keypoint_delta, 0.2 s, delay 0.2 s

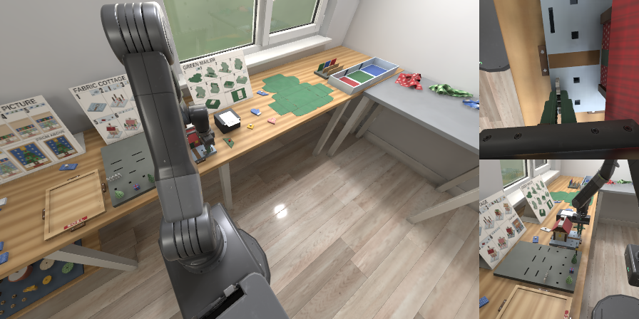R -163 666 566, 0 100 0, -55 0 84, 5. Base. Camera 706, 0 80 60, 100 0 0

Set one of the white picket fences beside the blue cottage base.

R500501500506499491494499509 B500500500
